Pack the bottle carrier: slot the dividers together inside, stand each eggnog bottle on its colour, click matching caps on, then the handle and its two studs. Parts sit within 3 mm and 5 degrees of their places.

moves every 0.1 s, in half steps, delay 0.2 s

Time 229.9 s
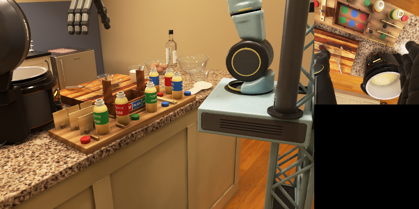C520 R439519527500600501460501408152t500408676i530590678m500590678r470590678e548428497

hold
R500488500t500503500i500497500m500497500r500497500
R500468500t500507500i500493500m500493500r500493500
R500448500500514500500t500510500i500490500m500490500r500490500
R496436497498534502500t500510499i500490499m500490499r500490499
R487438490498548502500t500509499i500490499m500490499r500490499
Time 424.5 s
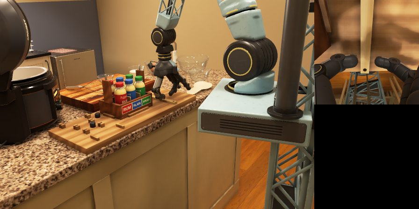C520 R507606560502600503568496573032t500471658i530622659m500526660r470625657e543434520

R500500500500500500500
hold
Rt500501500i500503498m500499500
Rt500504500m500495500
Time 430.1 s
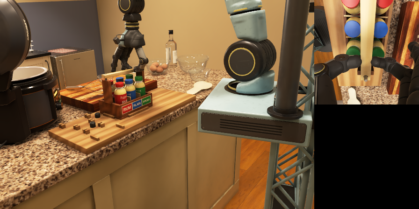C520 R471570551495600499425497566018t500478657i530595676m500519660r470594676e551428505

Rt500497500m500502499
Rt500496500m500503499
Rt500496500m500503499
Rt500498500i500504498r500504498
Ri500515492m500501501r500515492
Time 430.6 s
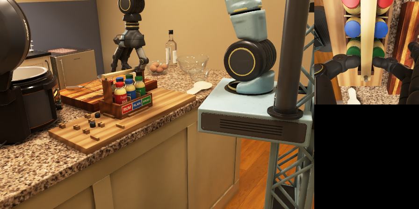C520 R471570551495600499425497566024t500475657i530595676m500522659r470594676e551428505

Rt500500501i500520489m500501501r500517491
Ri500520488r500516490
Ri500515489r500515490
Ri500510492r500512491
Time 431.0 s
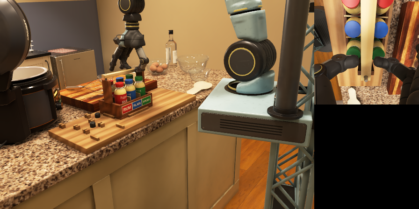C520 R471570551495600499425497566027t500473657i530611668m500524660r470609669e551428505

R500498500r500509493
R500492500r500504496
R498484498t500502500i500504496m500499500
R488478486502500500500t500505500m500495500
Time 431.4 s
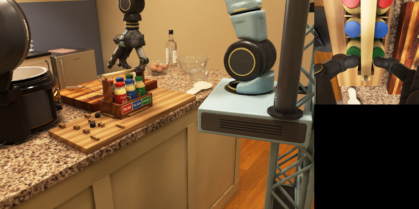C520 R471570551495600499425497566027t500473658i530621660m500524660r470621661e551428505

R478476474502500498500t500505500
R471484467503500496500t500504500m500495500
R471494467505500497500t500503500m500495500
R471500467t500503500
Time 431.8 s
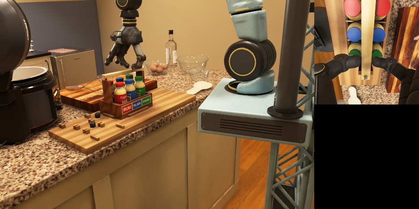C520 R468566547496600500425497566019t500477658i530620661m500520660r470620661e552427503

R473500469502500498500t500503500
R481500481t500499500m500499500
Rt500503498i500503497m500494497r500503497
Rt500501499i500504496m500499500r500504496
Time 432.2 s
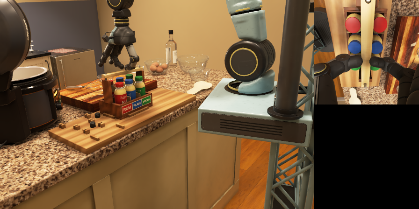C520 R462565541497600502425496566012t500480658i530620661m500516660r470620661e549428502

Rt500505500m500499501
Ri500505495m500497502
Rt500504501
Rt500504500m500495500
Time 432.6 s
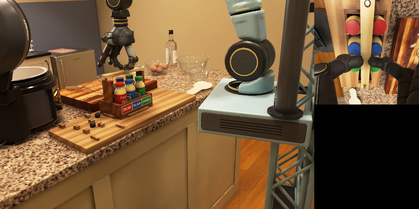C520 R462565540497600502425497566008t500482658i530619662m500514660r470620661e549428502

Rt500505500m500495500
hold
R500502500t500504500
R500514500t500501499i500504496m500496498r500504497
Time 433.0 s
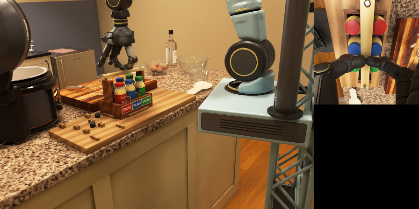C520 R462565540497600502425497566000t500487658i530619662m500508661r470620661e549428502

R500528500t500502498i500501499r500501499
R500538500i500500499r500499501
R500546500t500508496i500501500m500486492e480508521
R502536500t500514493i500499500m500476485r500495504
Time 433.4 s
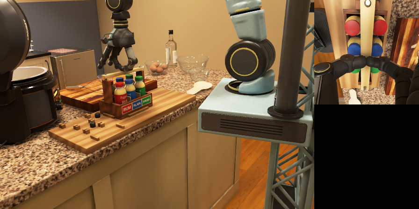C520 R462567540497600502425496566000t500488656i530617663m500507659r470621660e548428502

R502532500t500518491i500498502m500471481r500493505
R500516500t500517493i500492506r500492506
R500500500t500516493m500472483r500494504
R500486500t500508497i500498501m500482490r500500501
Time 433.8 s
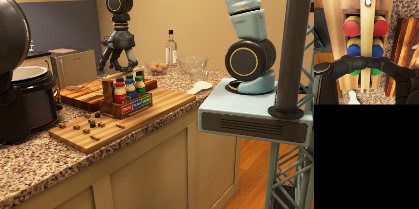C520 R462569540497600502425496566000t500490653i530615665m500506656r470614665e547428504

R502472500t500493502i500506495m500503499r500508494
R502458500t500483502i500513490m500518501r500513490
R500454500t500483503i500512490m500520502r500511491
R498470500t500487502i500509493
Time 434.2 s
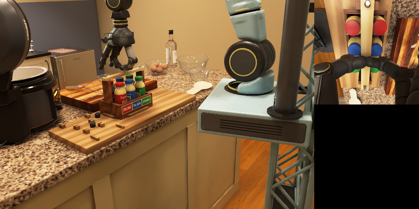C520 R462565540497600502425497566000t500487656i530613666m500507658r470616664e549428502

R500488500
Ri500505496r500502498
Rt500499500m500501500
R500496500500498500500t500502500i500502498m500498500
